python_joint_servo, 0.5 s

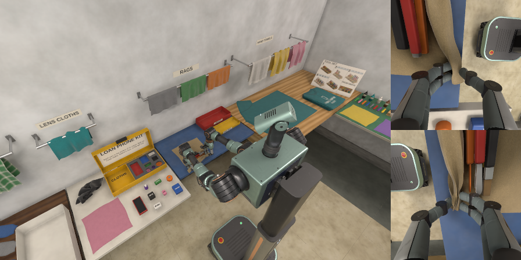R joints 36 -14 51 -8 -87 9, 591 -92 803, 0 5 -100, 100 0 0, 10, tips 0 -13 146, 12 14 147, -12 13 147. L joints 32 -12 58 -4 -94 6, 561 106 802, -7 -10 -99, -100 1 7, 11, tips 0 15 146, 12 -13 147, -12 -14 147. Torso joints 763. Base. Camera -226 582 2072, 60 -41 -69, -59 -81 -3
right.servo_j([0.633, -0.246, 0.884, -0.145, -1.518, 0.150])
right.gripper.move(0.010)
right.move_thumb(0.000, -0.013, 0.146)
right.move_index(0.012, 0.014, 0.147)
right.move_middle(-0.012, 0.013, 0.147)
left.servo_j([0.555, -0.212, 1.016, -0.072, -1.636, 0.113])
left.gripper.move(0.011)
left.move_thumb(0.000, 0.015, 0.146)
left.move_index(0.012, -0.013, 0.147)
left.move_middle(-0.012, -0.014, 0.147)
torso.move(0.763)
base.move(0.000, 0.000, 0.000)

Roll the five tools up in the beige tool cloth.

right.gripper.move(0.000)
right.move_thumb(0.000, -0.002, 0.145)
right.move_index(0.012, 0.003, 0.146)
right.move_middle(-0.012, 0.002, 0.147)
left.gripper.move(0.000)
left.move_thumb(0.000, 0.005, 0.146)
left.move_index(0.012, -0.002, 0.147)
left.move_middle(-0.012, -0.003, 0.147)
